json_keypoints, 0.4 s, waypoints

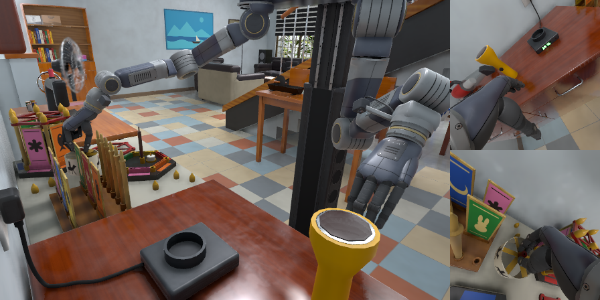R 669 -401 847, 0 -1 -100, 99 -17 0, 9, tips 15 34 125, 24 57 125, 6 59 125, -10 41 61, -21 40 55. L 351 379 894, 0 0 -100, -100 0 0, 96, tips 15 12 123, 21 -106 124, 4 -106 125, -13 -107 122, -28 -104 102. Base. Camera 829 547 1181, -59 -72 -37, -78 63 1
{"right": {"points": [668.5, -399.6, 967.1, 654.3, -398.2, 847.1, 682.8, -403.0, 847.1], "thumb": [14.8, 34.4, 124.7], "index": [24.1, 57.4, 125.3], "middle": [6.4, 59.1, 125.4], "ring": [-9.9, 40.6, 60.5], "little": [-21.3, 39.6, 54.6]}, "left": {"points": [351.3, 378.8, 1013.7, 292.9, 378.9, 893.9, 408.9, 379.0, 893.5], "thumb": [15.1, 12.0, 123.1], "index": [21.1, -105.7, 124.2], "middle": [4.0, -106.2, 125.3], "ring": [-12.5, -106.9, 121.5], "little": [-28.1, -104.4, 102.2]}, "base": [0.0, 0.0, 0.000]}

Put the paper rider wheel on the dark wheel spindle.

{"right": {"points": [620.2, -386.9, 1049.2, 610.0, -386.1, 929.2, 629.7, -389.4, 929.2], "thumb": [15.2, 40.3, 123.3], "index": [23.4, 54.2, 124.2], "middle": [6.3, 56.1, 124.3], "ring": [-10.0, 41.2, 59.4], "little": [-21.1, 40.1, 54.1]}, "left": {"points": [350.6, 378.7, 1013.8, 292.3, 378.7, 894.0, 408.3, 378.8, 893.7]}, "base": [0.0, -0.2, 0.000]}
